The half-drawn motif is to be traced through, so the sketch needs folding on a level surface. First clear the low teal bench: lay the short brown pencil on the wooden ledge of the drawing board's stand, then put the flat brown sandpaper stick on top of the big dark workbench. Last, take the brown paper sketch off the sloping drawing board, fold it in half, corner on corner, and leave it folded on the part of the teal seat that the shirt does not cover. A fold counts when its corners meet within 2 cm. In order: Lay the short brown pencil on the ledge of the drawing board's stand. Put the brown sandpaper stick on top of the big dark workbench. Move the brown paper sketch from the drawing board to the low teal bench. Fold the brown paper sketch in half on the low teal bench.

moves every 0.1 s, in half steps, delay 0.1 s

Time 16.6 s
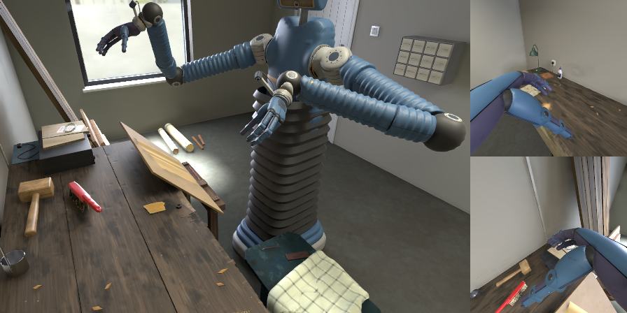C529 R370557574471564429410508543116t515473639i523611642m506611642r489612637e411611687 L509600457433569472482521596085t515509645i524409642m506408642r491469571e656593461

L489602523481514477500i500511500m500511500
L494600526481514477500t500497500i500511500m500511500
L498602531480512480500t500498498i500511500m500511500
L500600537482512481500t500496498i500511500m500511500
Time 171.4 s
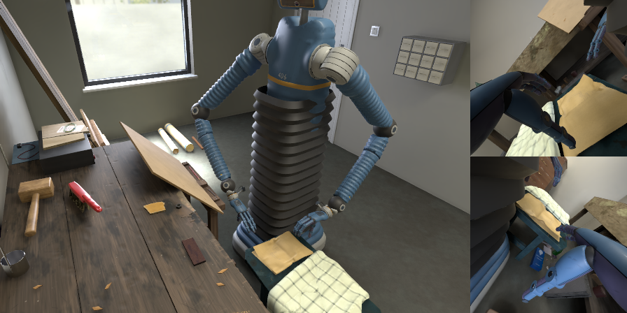C529 R511795584514598484550479416116t516480641i526652619m504672618r483656619e444665685 L586776545453583470572556542110t515522641i523396642m506396642r490396638e695659622

L444496484507526483500t500492503i500510500m500511500r500511500
L444496484509526481500t500491500i500511500m500511500r500511500
L442496485509526481500t500491500i500511500m500511500r500511500
L442498485508528480500t500495498i500511500m500511500r500511500
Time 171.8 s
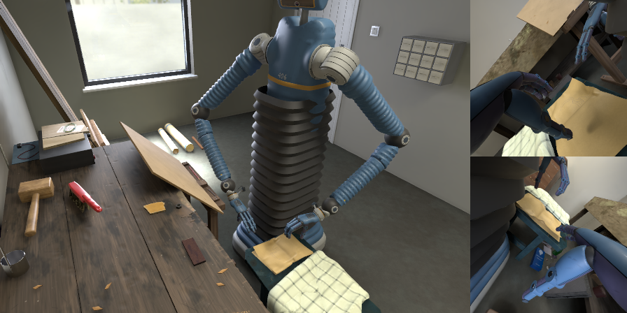C529 R511795583514598484550479416116t516480641i526652619m504672618r483656619e444665685 L574777542460590483585543530084t515509643i523410642m506410642r490410638e701661597

L441500486506528481500t500497499i500511500m500511500r500511500
L442504488506528481500i500511500m500511500r500510500
L443506489504528482500t500492499i500505500m500505500r500505500
L443508489504528482500t500492501i500504500m500504500r500504500
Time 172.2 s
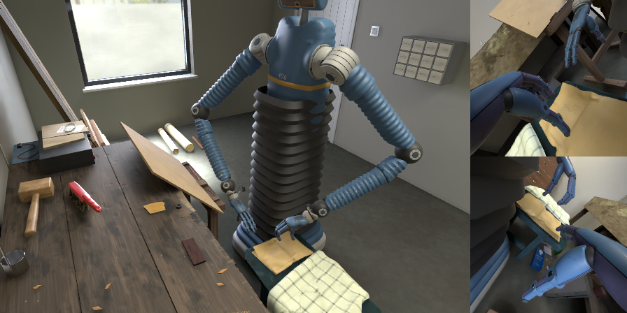C529 R511795583514598484550479416116t516480641i526652619m504672618r483656619e444665685 L562778540472596494595529513066t515505642i523424643m506424642r490423638e699663562

L443512492503528483500t500490502
L443516492503528483500t500490502e414500350
L444518494501528484500t500491502i499506499m500503499e407502370
L445520495501526484500t500501500i499500500m500500499e403502385
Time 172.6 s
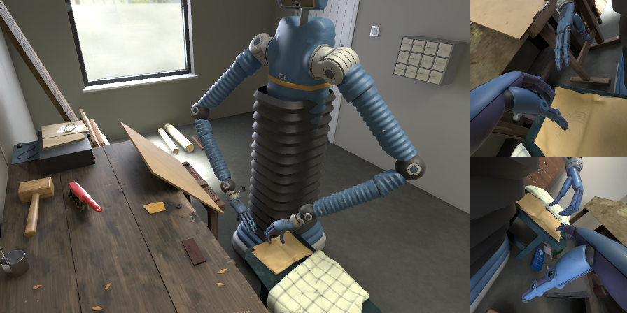C529 R511795583514598484550479416116t516480641i526652619m504672618r483656619e444665685 L551782538483599499598517494053t515494644i523426643m506426642r490425638e684664529

L446520497499526486500t500500499i500499500m500499500e398502399
L449520497499526486500t500500499e396498407
R500498500 L452518498499524486500e398494416
L464512498500518490500e416494438
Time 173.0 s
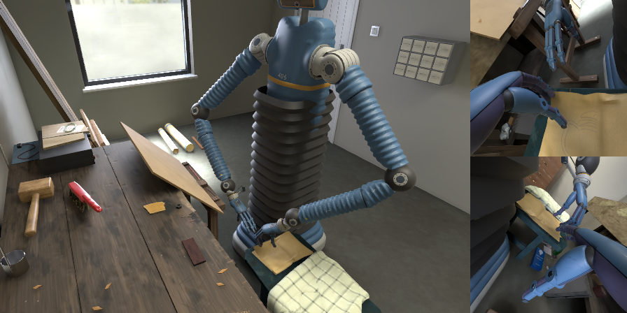C529 R511795583514598484550479416116t516480641i526652619m504672618r483656619e444665685 L541787537494600500597506475051t515492644i523427642m506426642r490426638e664664508

L476506500500512493500
L487502502
hold
hold
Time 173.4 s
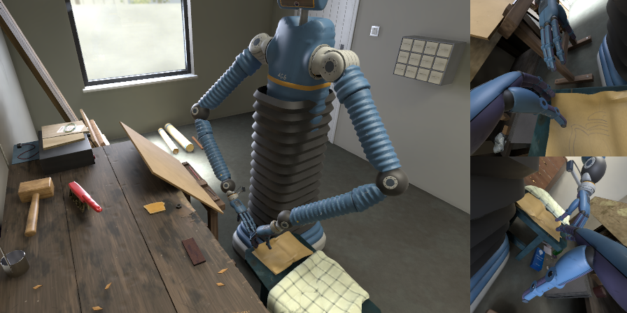C529 R511795583514598484550479416116t516480641i526652619m504672618r483656619e444665685 L537789537499600500595501468050t515491644i523426642m506426642r490426638e652663499

hold
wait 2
L501496502
L502494503
hold
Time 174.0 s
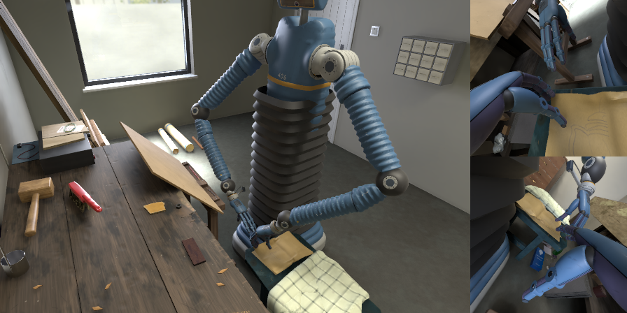C529 R511795583514598484550479416116t516480641i526652619m504672618r483656619e444665685 L537789537499600501595501468050t515491644i523426642m506426642r490426638e652663498

hold
hold
L498508504499500498500
L498520504498500497500
L497524502499500496500
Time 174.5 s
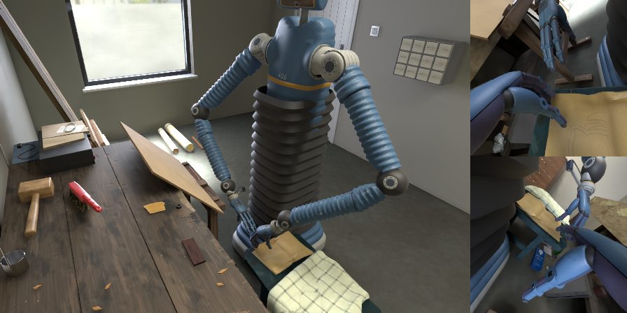C529 R511795583514598484550479416116t516480641i526652619m504672618r483656619e444665685 L537790537499600500595501468050t515491644i523426642m506426642r490426638e651663499

L497524502499500496500
L497522502498500497500
L498518504498500497500
L500510500
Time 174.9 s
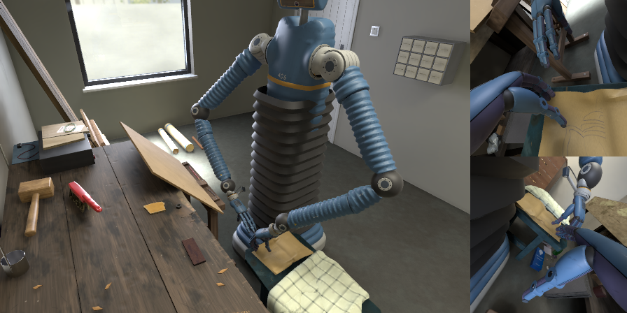C529 R511795583514598484550479416116t516480641i526652619m504672618r483656619e444665685 L536796538502600500595498468050t515491644i523426642m506426642r490426638e648666501

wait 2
L500496503
hold
L500502503
L500506500
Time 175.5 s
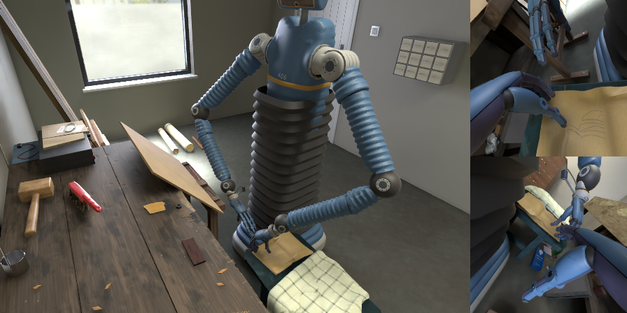C529 R511795583514598484550479416116t516480641i526652619m504672618r483656619e444665685 L536797538503600499595497468050t515491644i523426642m506426642r490426638e647667501

L500508500
L501508502
L501508502
L501496502500500500500t499500500
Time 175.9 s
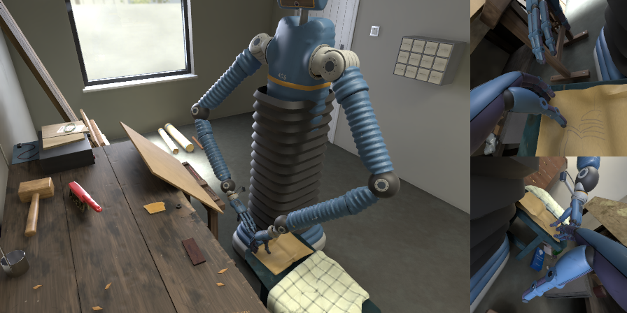C529 R511795583514598484550479416116t516480641i526652619m504672618r483656619e444665685 L536799537503600499595497468049t515491644i523427642m506427642r490426638e646668502

Li500498501
hold
hold
L501498502i500499500
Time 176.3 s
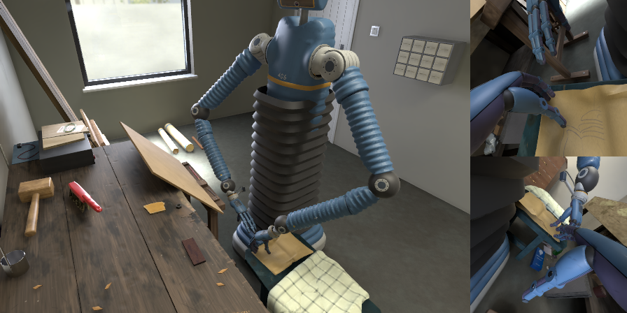C529 R511795583514598484550479416116t516480641i526652619m504672618r483656619e444665685 L536799537503600499595497468050t515491644i523427642m506426642r490426638e646668501

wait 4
Li500499500
L501498502499500498500
hold
Lm500501500
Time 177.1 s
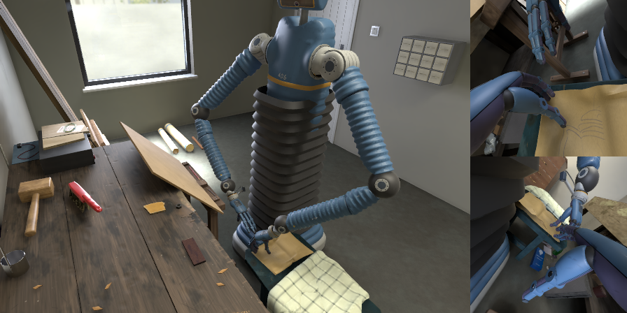C529 R511795583514598484550479416116t516480641i526652619m504672618r483656619e444665685 L536799538503600499595497468050t515491644i523426642m506426642r490426638e646668502

Li500499500
hold
L501490502
L501474502
L503456500
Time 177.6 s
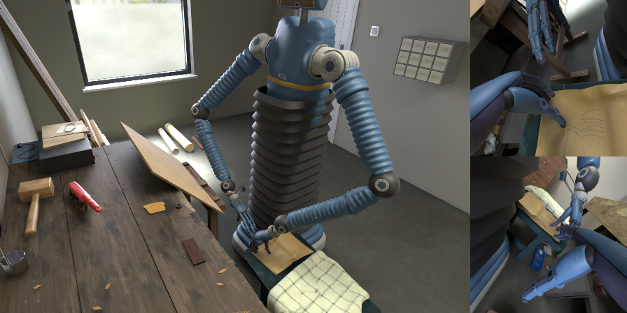C529 R511795583514598484550479416116t516480641i526652619m504672618r483656619e444665685 L536798538503600499595497468050t515491644i523426642m506426642r490426638e647668502

L510444497i500501500
L524440495
L535442497
L539450496
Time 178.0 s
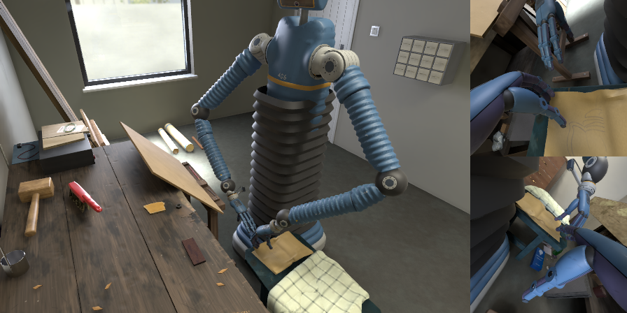C529 R511795583514598484550479416116t516480641i526652619m504672618r483656619e444665685 L539788537503600499595497468050t515491644i523426642m506426642r490426638e653663499

L532462497
L522476499
L509488499
hold
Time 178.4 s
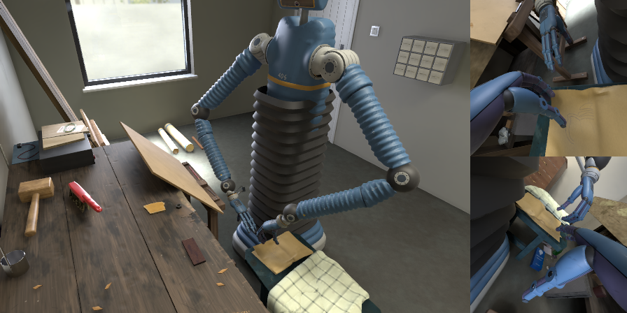C529 R511795583514598484550479416116t516480641i526652619m504672618r483656619e444665685 L546780536503600499595496468050t515491644i523426642m506427642r490426638e660656496

hold
hold
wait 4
L497500502500508500500
L491504501500516500500
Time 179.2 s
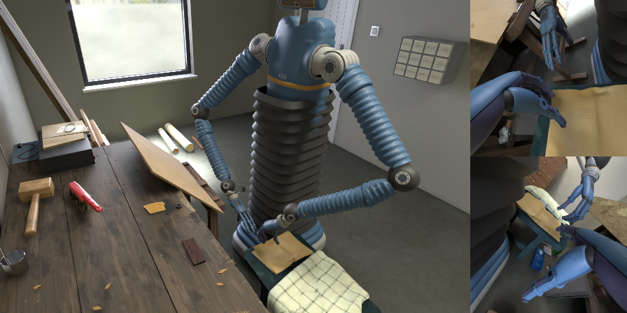C529 R511795583514598484550479416116t516480641i526652619m504672618r483656619e444665685 L546780536503600499595496467050t515491644i523426642m506427642r490426638e660656496

L484508499500524500500
L482512498500530500500
L480514497499534498500
L480514500500536497500
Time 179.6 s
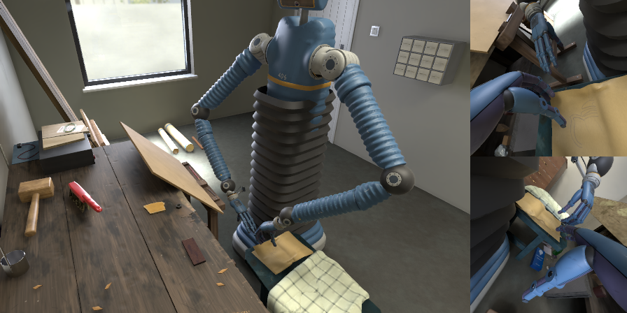C529 R511795583514598484550479416116t516480641i526652619m504672618r483656619e444665685 L542783536503600498587497450050t515491644i523426642m506427642r490426638e649653487

L479514498502536499500
L479514498502536499500
L480518500500534497500
L482524498499530498500
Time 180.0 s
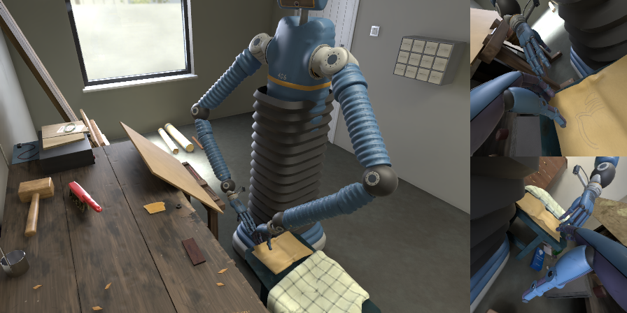C529 R511795583514598484550479416116t516480641i526652619m504672618r483656619e444665685 L538787535503600497570496429050t515491644i523426642m506427642r490426638e627647476

L487530499500520500500
L491532501500512500500
L496532505
L499526506e481520514
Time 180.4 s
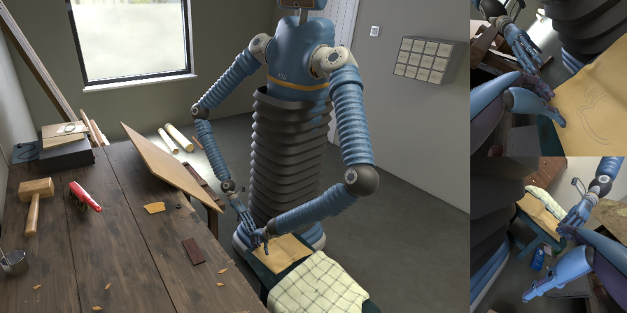C529 R511795583514598484550479416116t516480641i526652619m504672618r483656619e444665685 L535794535502600497560496420050t515491644i523426642m506427642r490426638e610645473

L502514503
L500502503
hold
hold
hold
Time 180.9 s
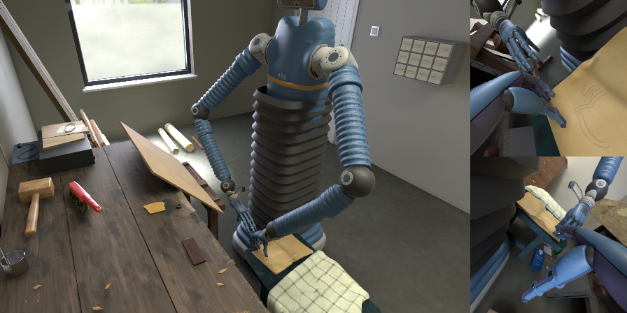C529 R511795583514598484550479416116t516480641i526652619m504672618r483656619e444665685 L535797535503600497560496420050t515491644i523426642m506427642r490426638e607647474

L501498502
L501502502
L501504502
L500506503
L500506503
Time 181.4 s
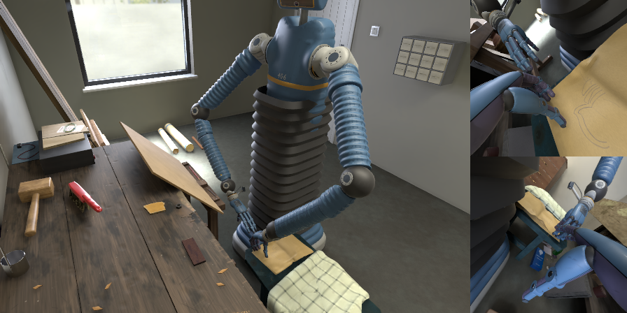C529 R511795583514598484550479416116t516480641i526652619m504672618r483656619e444665685 L535798535503600497560496420050t515491644i523426642m506427642r490426638e607648475

L501508502m500499500
L501496502i500498501
Lm500497501
hold
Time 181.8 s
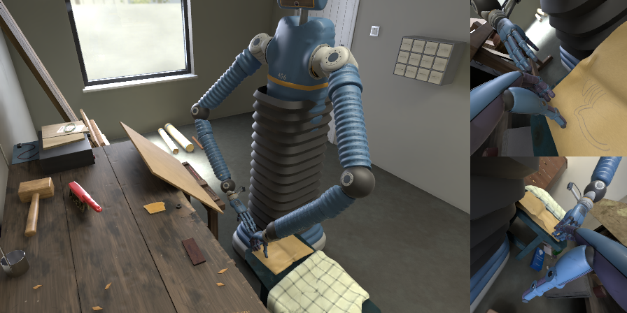C529 R511795583514598484550479416116t516480641i526652619m504672618r483656619e444665685 L535799535503600497560496420050t514492644i523427642m506427642r490426638e608649475

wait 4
Lm500500501
L499498498t500499500i500500501m500501500r500501500
L500498497t500495500i500504500m500504500r500505500
L502500496i500505500m500505500
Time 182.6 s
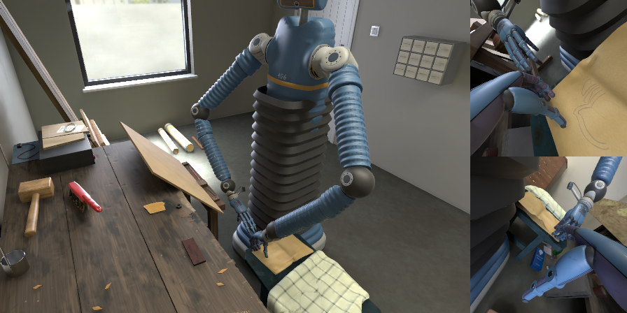C529 R511795583514598484550479416116t516480641i526652619m504672618r483656619e444665685 L535799535503600497560496420050t514491644i523427642m506426642r490426638e608649475

L504500495t500495500i500506500m500505500r500505500
L505498494t501488501i499507499m500504499r500505500
Lt501473500i499515496m500508497r500506500
L503500498499502498500t501469499i498516495m500509497r500506500
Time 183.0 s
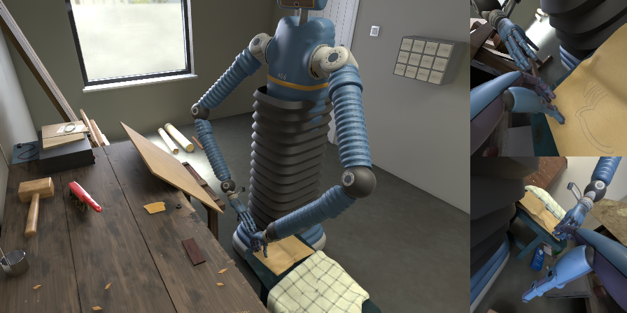C529 R511795583514598484550479416116t516480641i526652619m504672618r483656619e444665685 L536799534502600497560496420036t515484644i523432642m506432642r490432638e609649475

L503500500t501481500i499509498m500507499r500506500
L501500502500500500500t501493500i500504501m500506501r500507500
Lt500502500m500505502r500509500
Lt500504500i501501502r500508500
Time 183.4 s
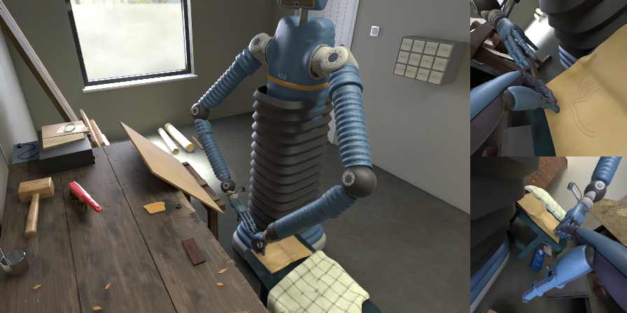C529 R511795583514598484550479416116t516480641i526652619m504672618r483656619e444665685 L536799533503600497560496420002t515461645i521446639m506441640r490440638e609648475

Lt500505500m500503501r500507500
Lt500504500i501501501m500503500r500505500
Lt500505500r500504500
Li500501501
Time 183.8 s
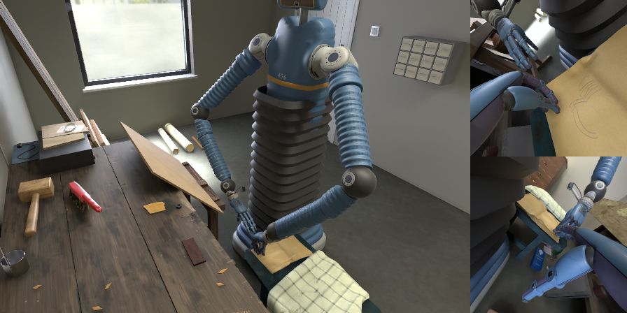C529 R511795583514598484550479416116t516480641i526652619m504672618r483656619e444665685 L536799534503600497560496420001t515463644i523447641m506446642r490449638e609649475

Lr500502500
hold
Li500501500m500501501
hold
R496494515 L501500504499500498500r500501500
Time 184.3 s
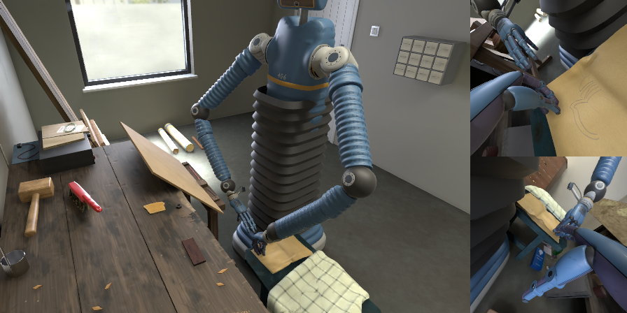C529 R511795583514598484550479416116t516480641i526652619m504672618r483656619e444665685 L536799534503600497560496420001t515465644i523449642m506448642r490453638e609649475

R490490537 L499500508496502498500m500501500
R483488562 L495500514495504496500t500502500
R479484577 L492500520494504495500
R478484585 L487498527495506496500
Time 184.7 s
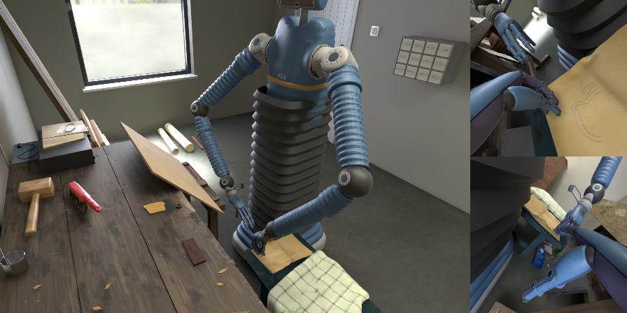C529 R508794592514598484550479416116t516480641i526652619m504672618r483656619e443663692 L535799535505600494559493419005t515469644i523449642m506449642r490453638e605648475

R479482584 L485498531497506500500e491518514
R481484570 L484498529498506501500e491518514
R485490550 L487498529500508500500e484514512
R494494529 L484498529500508500500e475512510
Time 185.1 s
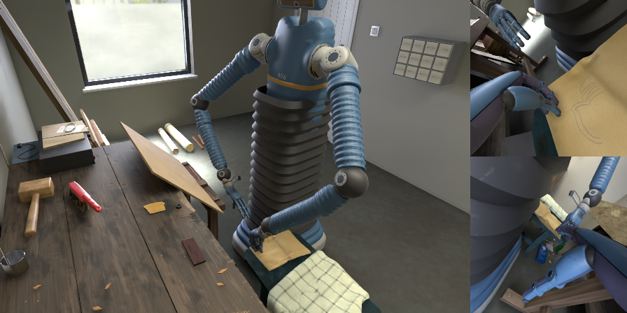C529 R504791608514598484550479416116t516480641i526652619m504672618r483656619e441658708 L532799540505600492555490417005t514469644i523449642m506449642r490453638e603650477

R495496511 L485498528500506500500
L488498524500506500500
R500498500 L491498519
L493500515500504500500
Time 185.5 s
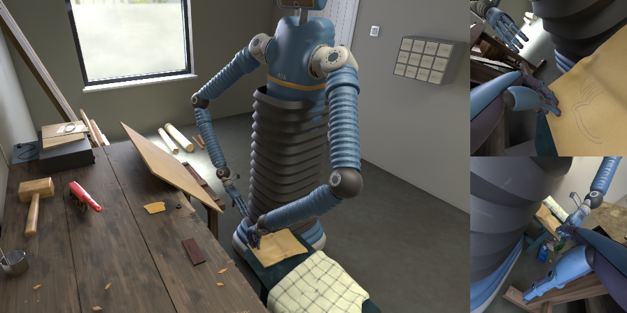C529 R503790611514598484550479416116t516480641i526652619m504672618r483656619e441657712 L529799545505600492551490414005t514469644i523449642m506449642r490453638e599652478

hold
L499498506
hold
hold
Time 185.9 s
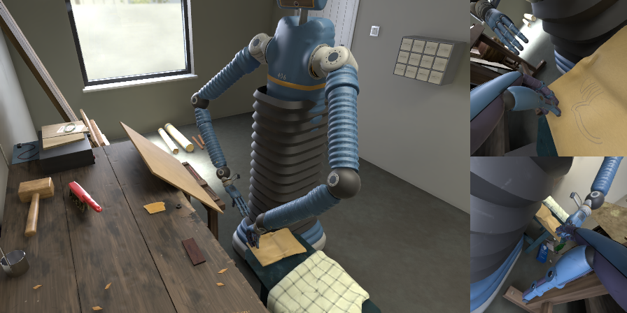C529 R503790611514598484550479416116t516480641i526652619m504672618r483656619e441657712 L528799547505600492550490414005t514469644i523449642m506449642r490453638e598653479

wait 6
Li500491500m500490500r500492499
Li498491500m500491499
Li499491500m500491499r500492499
Li500489501m500489500r500490500
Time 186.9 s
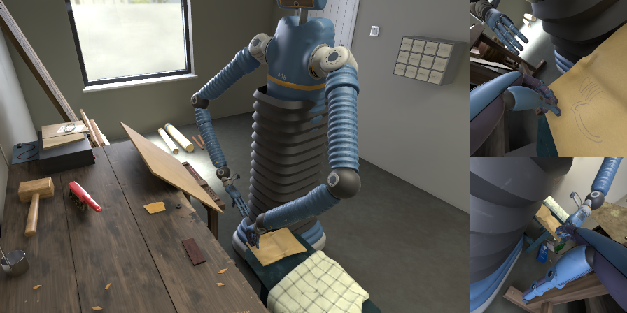C529 R503790611514598484550479416116t516480641i526652619m504672618r483656619e441657712 L528799547505600492550490414010t515468644i522444641m506442642r490448637e598653479

Li501488501m500488501r500489501
Li501488501m500488501r500488501
Li501487501m500487501r500488501
Li501488500m500490500r500488500
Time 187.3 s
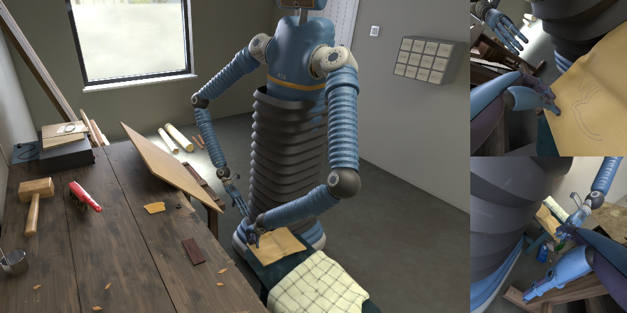C529 R503790611514598484550479416116t516480641i526652619m504672618r483656619e441657712 L528799547505600492550490414023t515468644i522431642m506429642r490435637e598653479

Lm500493500r500488500
Lr500490500
hold
hold
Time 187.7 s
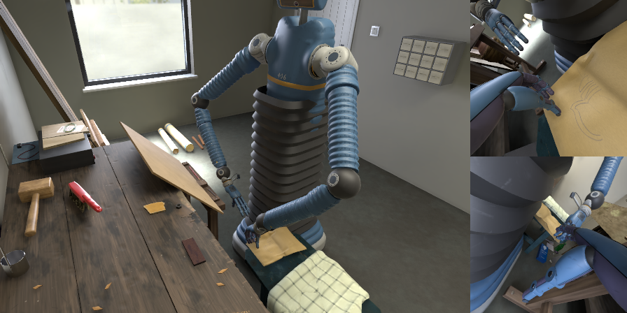C529 R503790611514598484550479416116t516480641i526652619m504672618r483656619e441657712 L528799547505600492550490414034t515468644i523419642m506419642r490420638e598653479

hold
hold
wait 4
L500500503493500497500
L499502506484500492500
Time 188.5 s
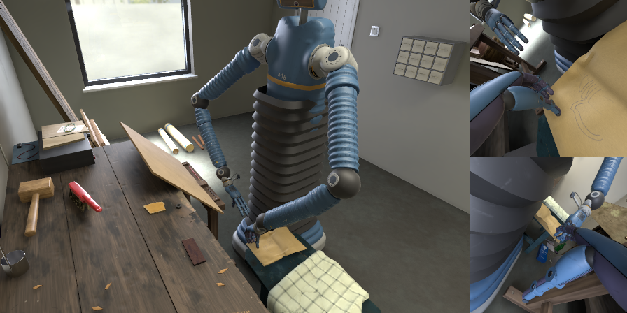C529 R503790611514598484550479416116t516480641i526652619m504672618r483656619e441657712 L528799547506599491549490414034t515468644i523419642m506419642r490418638e598653479

L499504508478500486500
L497504510471500484500
L494506509467500482500
L494506509464500481500
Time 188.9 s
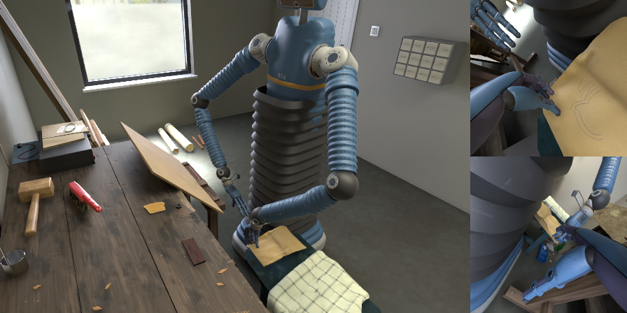C529 R503790611514598484550479416116t516480641i526652619m504672618r483656619e441657712 L528800548515595474547470417034t514468644i523419642m506419642r490418638e598658483

L496506508464500481500
L497508507467500482500
L497508507471500484500
L498506504472500485500
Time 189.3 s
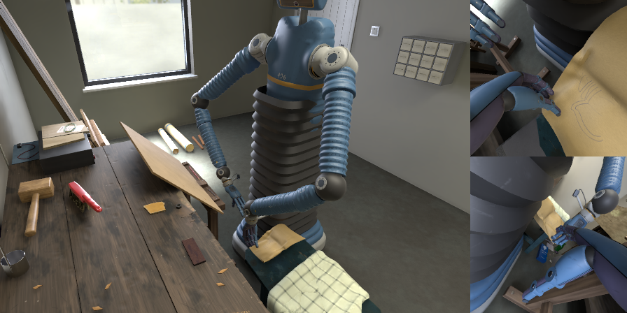C529 R503790611514598484550479416116t516480641i526652619m504672618r483656619e441657712 L528800548528584453541445427034t514468644i523419642m506419642r490418638e591665491

L500504503479500488500
L501502502485500493500
L500500500493500497500e481504508
L502500499
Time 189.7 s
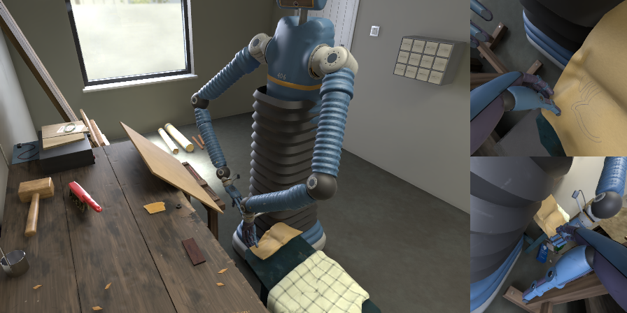C529 R503790611514598484550479416116t516480641i526652619m504672618r483656619e441657712 L528801549533574442537433436034t515468644i523419642m506419642r490418638e584668497

L502500499500500500500
hold
hold
hold
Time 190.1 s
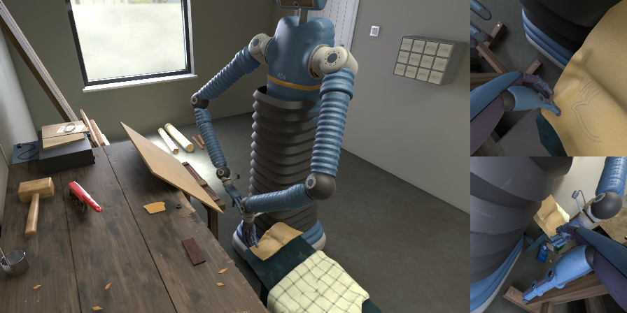C529 R503790611514598484550479416116t516480641i526652619m504672618r483656619e441657712 L528801548534574442537433436034t515468644i523419642m506419642r490418638e583668497

hold
L502498499
hold
hold
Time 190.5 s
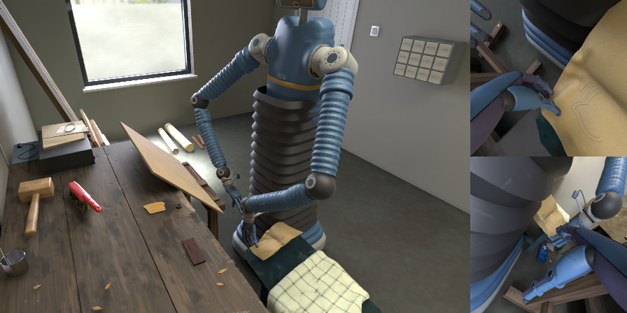C529 R503790611514598484550479416116t516480641i526652619m504672618r483656619e441657712 L528801548534574442537433436034t515468644i523419642m506419642r490418638e583668497

hold
hold
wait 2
L503498498508500504500
L502494496517500510500
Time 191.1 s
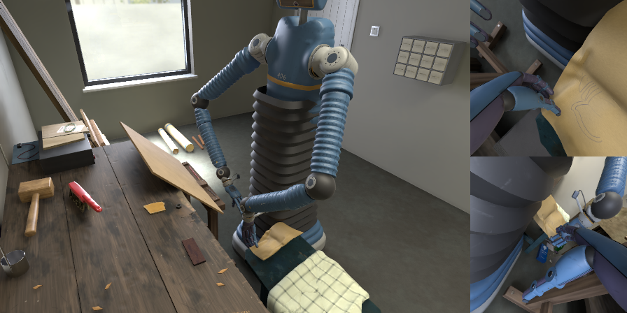C529 R503790611514598484550479416116t516480641i526652619m504672618r483656619e441657712 L528801548533574442537433435034t515468644i523419642m506419642r490418638e583668497

L505492494526500516500
L505492494530500518500
L506490491533500518500
L506492491534500520500
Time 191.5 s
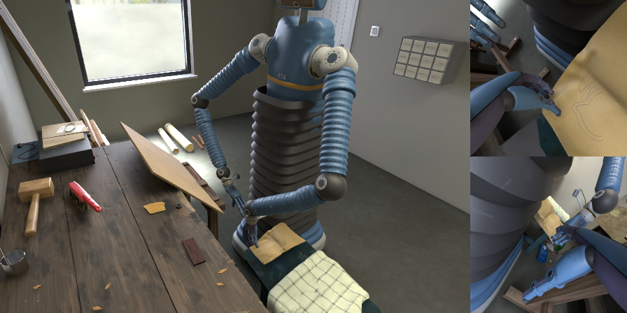C529 R503790611514598484550479416116t516480641i526652619m504672618r483656619e441657712 L528800548525587457543451424035t515468644i523418642m506419642r490418638e591665491

L506492491534500520500
L507494493534500520500
L507494493533500518500e502464469
L507494493532500517500
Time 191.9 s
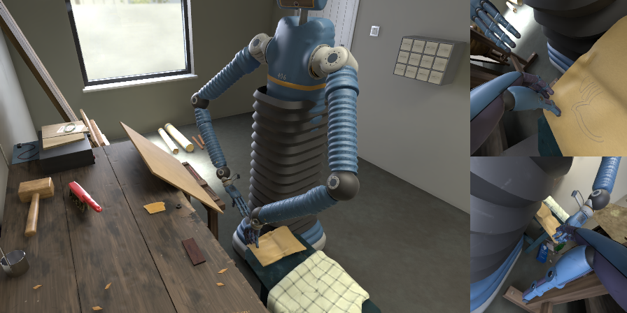C529 R503790611514598484550479416116t516480641i526652619m504672618r483656619e441657712 L528799548511597480548477415035t514469644i523418642m506419642r490418638e599659484

L505496494528500515500e484470477
L503498490521498512500e514492492
L504498495520498510500e549516509
L505498496521500512500
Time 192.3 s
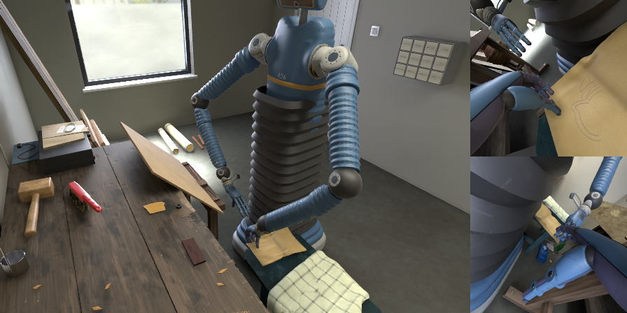C529 R503790611514598484550479416116t516480641i526652619m504672618r483656619e441657712 L528799547502600498550497413033t515467644i523418642m506419642r490418638e599653479

L506498495526500516500
L507498493529500516500
L507498493527500517500
L505500494526500516500
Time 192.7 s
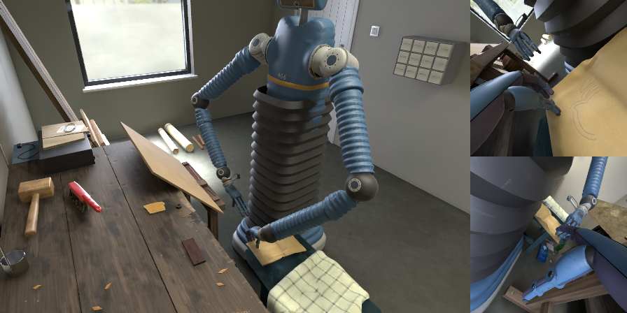C529 R503790611514598484550479416116t516480641i526652619m504672618r483656619e441657712 L529798546492598516549518415034t515467644i523418642m506419642r490418638e618661486

L505498496518500512500
hold
hold
hold
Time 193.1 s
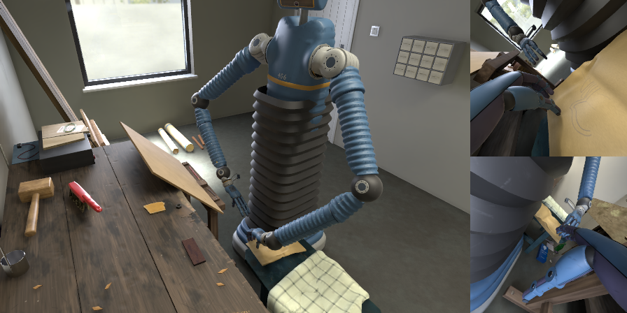C529 R503790611514598484550479416116t516480641i526652619m504672618r483656619e441657712 L529798546485595526548530417033t515467644i523418642m506419642r490418638e626666493

L500498500
hold
hold
hold
L501498502
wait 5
L503498500497500500500
